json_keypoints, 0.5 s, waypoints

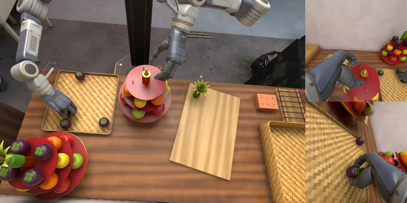R 583 -275 39, 19 -8 -98, 41 91 0, 41, tips 15 18 124, 24 74 126, 6 73 125, -10 40 66, -21 39 59. L 502 114 324, 22 -54 -81, -93 -36 -1, 57, tips 15 -10 125, 24 -81 126, 6 -82 126, -10 -41 59, -22 -41 53. Base. Camera 820 94 809, -37 3 -93, -6 100 6
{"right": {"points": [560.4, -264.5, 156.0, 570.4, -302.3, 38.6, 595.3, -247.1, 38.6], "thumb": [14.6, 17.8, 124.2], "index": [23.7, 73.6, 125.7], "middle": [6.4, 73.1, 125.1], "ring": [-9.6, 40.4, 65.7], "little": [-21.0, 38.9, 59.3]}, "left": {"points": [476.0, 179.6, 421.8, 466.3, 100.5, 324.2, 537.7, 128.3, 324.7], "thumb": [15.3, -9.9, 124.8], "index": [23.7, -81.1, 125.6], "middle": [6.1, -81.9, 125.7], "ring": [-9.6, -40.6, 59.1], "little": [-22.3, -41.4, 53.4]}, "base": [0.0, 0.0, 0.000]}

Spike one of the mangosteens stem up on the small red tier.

{"right": {"points": [555.9, -255.2, 206.0, 569.7, -284.7, 88.6, 587.0, -246.3, 88.5], "thumb": [17.0, 46.5, 117.0], "index": [22.0, 56.8, 121.6], "middle": [5.9, 59.4, 120.9], "ring": [-9.5, 40.3, 59.9], "little": [-20.1, 39.3, 54.9]}, "left": {"points": [494.3, 294.8, 378.0, 457.7, 209.4, 287.5, 554.6, 226.8, 285.5], "thumb": [15.4, 0.4, 124.6], "index": [23.7, -93.4, 125.5], "middle": [6.1, -93.2, 125.6], "ring": [-9.6, -40.6, 65.1], "little": [-21.6, -39.5, 58.9]}}
